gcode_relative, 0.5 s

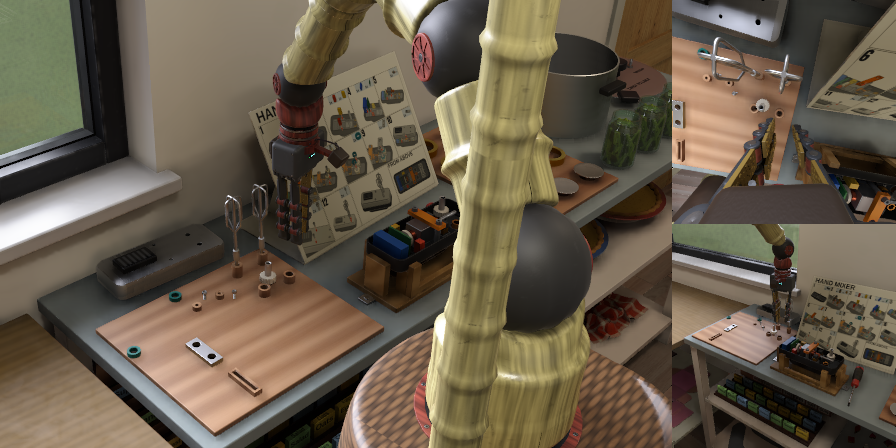R 632 -322 127, 0 -1 -100, 19 -98 1, 28. Base. Camera -300 695 1038, 53 -64 -55, -75 -66 5

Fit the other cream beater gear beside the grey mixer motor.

G91 G1 X19.1 Y43.3 Z-29.6
